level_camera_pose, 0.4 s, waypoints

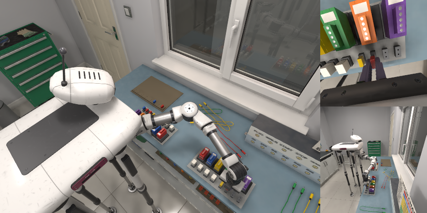R 261 1067 326, 0 100 0, 73 0 -69, 11. Base. Camera 1127, -8 75 66, 99 10 0
R565767332500600500573500431011 B500500500

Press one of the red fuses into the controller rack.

R565768332500600499573500431000
